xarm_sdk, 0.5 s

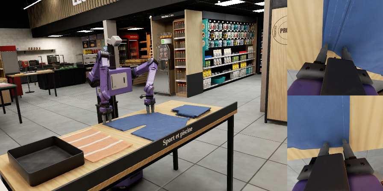R 371 -348 814, 1 0 -100, 1 -100 0, 46. L 487 37 815, 0 0 -100, 0 -100 0, 46. Base. Camera 1815 -1330 1361, -70 68 -20, 71 70 -7
right.set_servo_cartesian([370.9, -347.9, 814.3, 179.9, -0.5, 0.4])
right.set_gripper_position(415)
left.set_servo_cartesian([487.5, 36.5, 815.0, -179.8, -0.3, 0.1])
left.set_gripper_position(417)
base.move(0.0, 0.0, 0.0)

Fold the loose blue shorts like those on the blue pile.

right.set_servo_cartesian([370.5, -342.3, 811.3, 179.8, -0.4, 0.4])
right.set_gripper_position(291)
left.set_servo_cartesian([487.1, 30.7, 811.8, -180.2, 0.1, 0.1])
left.set_gripper_position(308)
